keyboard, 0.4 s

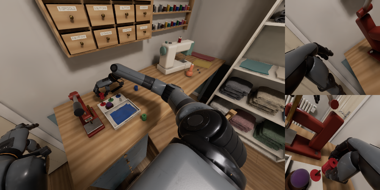R -286 459 488, -30 95 -10, -90 -32 -31, 24, tips 16 26 123, 25 67 125, 6 66 124, -14 61 121. L -433 399 160, -28 90 33, 59 43 -68, 96, tips 17 13 122, 29 -106 123, 6 -107 125, -18 -107 121. Base. Head -41 43. Camera 555, 0 69 73, 100 0 0

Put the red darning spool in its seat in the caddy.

R> a9 f14 s8 q1 x15
